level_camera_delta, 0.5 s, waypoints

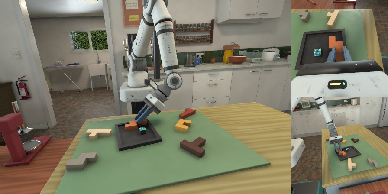R -46 274 573, -71 67 -21, -28 0 96, 23. Camera 312, -2 29 96, 100 5 0

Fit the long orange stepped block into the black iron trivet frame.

R500500500500500500513
